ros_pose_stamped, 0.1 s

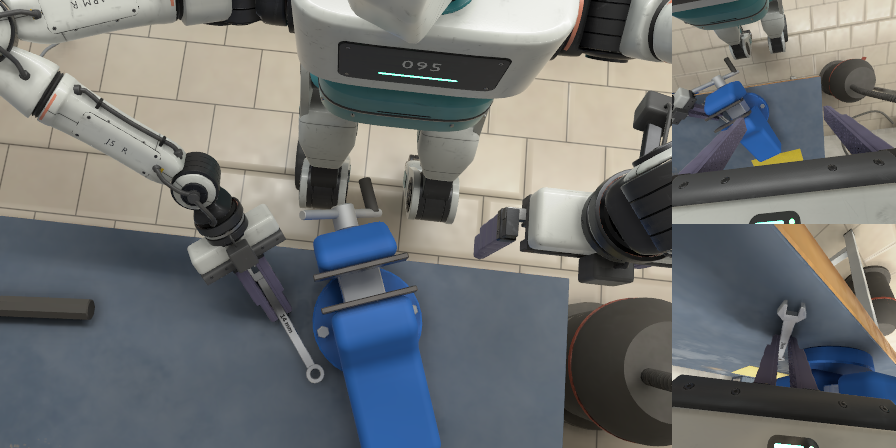R 444 -162 17, 56 43 -70, -61 79 0, 15. L 371 144 356, 0 0 -100, 0 100 0, 128. Camera 487 -72 1000, -19 -1 -98, -11 99 1
right_pose: {position: {x: 0.4439, y: -0.1618, z: 0.0170}, orientation: {x: -0.296, y: 0.874, z: 0.124, w: 0.364}}
right_gripper: {position: 0.0148}
left_pose: {position: {x: 0.3713, y: 0.1436, z: 0.3557}, orientation: {x: 0.000, y: 1.000, z: -0.001, w: 0.001}}
left_gripper: {position: 0.1280}

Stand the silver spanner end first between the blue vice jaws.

right_pose: {position: {x: 0.4467, y: -0.1684, z: 0.0350}, orientation: {x: -0.297, y: 0.875, z: 0.120, w: 0.363}}
right_gripper: {position: 0.0048}
left_pose: {position: {x: 0.3720, y: 0.1434, z: 0.3555}, orientation: {x: 0.000, y: 1.000, z: 0.000, w: 0.000}}
